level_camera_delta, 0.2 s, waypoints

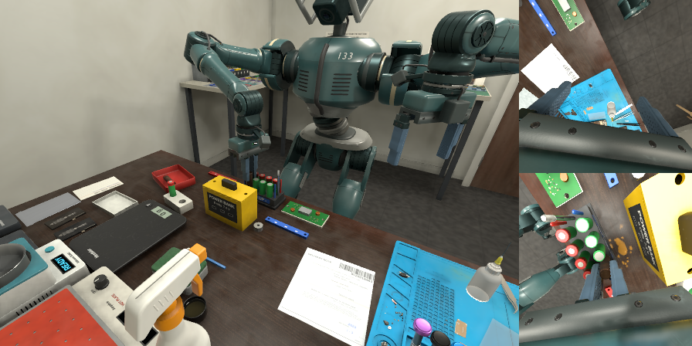R -28 360 643, 0 100 -1, -73 0 -68, 16. L 316 205 449, -1 100 0, 97 1 26, 110. Base. Camera 436, 0 48 88, 100 0 0

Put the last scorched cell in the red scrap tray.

R500469500499500499493 L500500500 B500500500
